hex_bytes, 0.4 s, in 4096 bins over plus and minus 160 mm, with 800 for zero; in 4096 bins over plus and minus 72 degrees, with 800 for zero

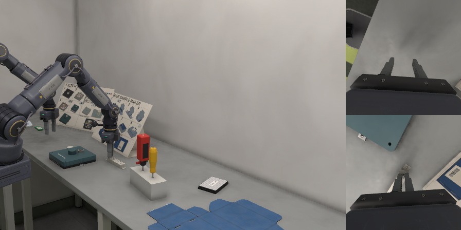R -287 613 1643, 0 100 0, 21 0 98, 8. L -659 574 1873, 0 100 0, 30 0 95, 50. Base. Camera 651, 1 24 97, 100 -4 0

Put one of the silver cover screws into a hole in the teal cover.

9527C5575803802748F438008008008008008008A9800800800
